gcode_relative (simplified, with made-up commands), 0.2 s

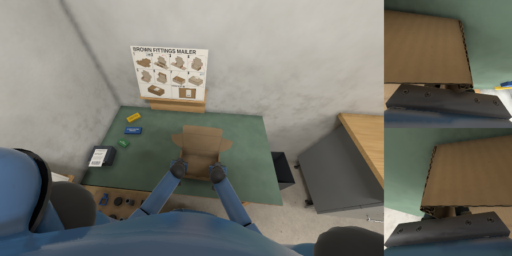R 441 -105 30, 55 -10 -83, -3 99 -14, 28. L 438 134 27, 54 9 -84, 1 99 12, 28. Base. Head 8 55. Camera 95 9 915, 57 8 -82, 14 -99 0

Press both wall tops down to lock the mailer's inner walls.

T1 G91 G1 X0.8 Y-1.2 Z11.0 A-1.0 B-0.1 C0.0 S0.0
M100 (base) 0.0 0.1 0.0
